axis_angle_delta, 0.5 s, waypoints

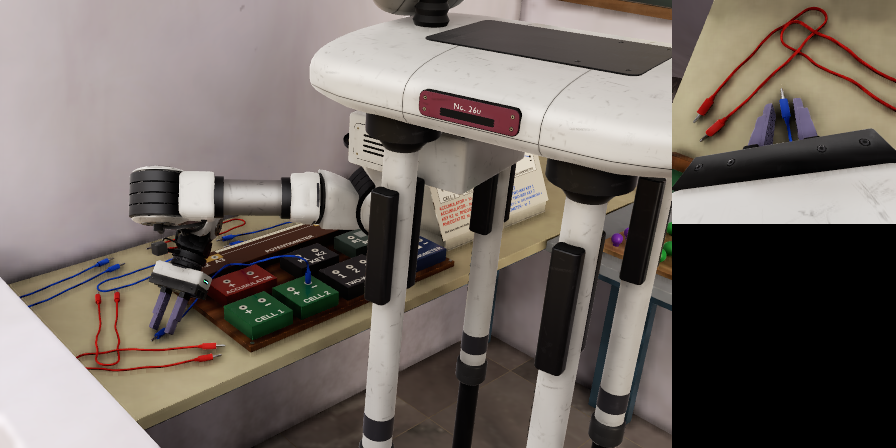R 637 154 820, -14 67 -73, 98 21 0, 26. Base. Camera -440 1020 1676, 55 -72 -42, -79 -61 3

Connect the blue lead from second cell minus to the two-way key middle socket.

position: 0.0 0.0 -0.7; rotation: -0.38 -0.67 -0.64 0.1; gripper: 0.0
base: -0.1 0.0 0.0
